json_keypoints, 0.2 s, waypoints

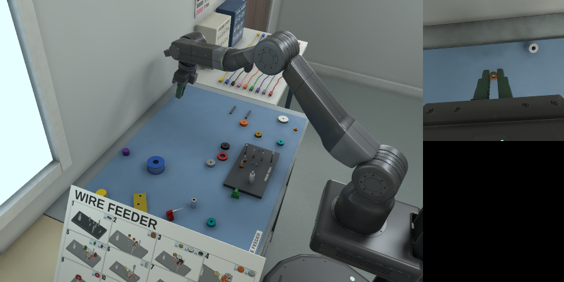R 790 -236 912, 21 0 -98, 1 -100 0, 12. Base. Camera 253 843 1688, 26 -72 -64, -92 -39 7
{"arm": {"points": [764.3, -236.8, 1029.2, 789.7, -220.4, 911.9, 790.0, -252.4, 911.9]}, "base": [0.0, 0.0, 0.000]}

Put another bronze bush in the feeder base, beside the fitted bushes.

{"arm": {"points": [712.2, -215.7, 1049.3, 737.2, -202.3, 931.9, 737.4, -228.3, 931.9]}, "base": [0.0, -0.1, 0.000]}
